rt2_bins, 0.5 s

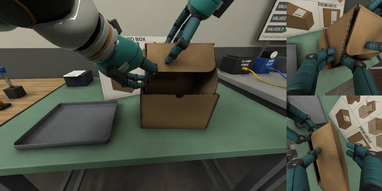R 512 -56 228, 38 40 -84, 93 -17 34, 66, tips 0 -44 146, 12 40 147, -12 39 146. L 470 16 154, 68 -40 -62, -20 -91 36, 0, tips 0 11 146, 12 -5 146, -12 -6 147. Base. Head 3 29. Camera 199 5 255, 88 4 -48, 5 -100 0

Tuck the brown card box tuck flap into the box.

0 127 125 128 127 127 119 132 128 131 127 128 128 128 128 128 128 128 128 128 128 128 128 255 128 144 136 128 118 132 128 119 131 128 128 128 128 128
